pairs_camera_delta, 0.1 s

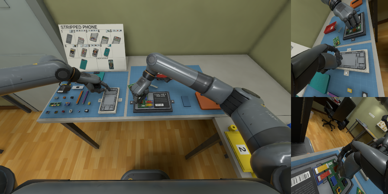R -29 22 608, -5 67 74, -80 42 -43, 0, tips 16 41 106, 24 50 109, 6 45 64, -14 43 57. L -257 -21 592, -5 65 76, -79 43 -43, 0, tips 35 -77 95, 30 -110 121, 6 -40 65, -13 -38 59. Base. Head 0 52. Camera 1338, 0 -62 -78

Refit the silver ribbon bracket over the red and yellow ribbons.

R: position x=+12 y=-20 z=+7 rotation rx=+0.5 ry=+6.3 rz=+7.1 grip=+24 thumb thumb_x=+1 thumb_y=-25 thumb_z=+5 index index_x=+3 index_y=+29 index_z=+3 middle middle_x=+0 middle_y=+0 middle_z=+8 ring ring_x=+0 ring_y=-2 ring_z=+9 | L: position x=+0 y=+0 z=+0 thumb thumb_x=+0 thumb_y=+0 thumb_z=+0 index index_x=+0 index_y=+0 index_z=+0 middle middle_x=+0 middle_y=+0 middle_z=+1 ring ring_x=+0 ring_y=+0 ring_z=+0 | base forward=+0 left=+0 turn_left=+0.0 | head pan=+0.0 tilt=-0.1
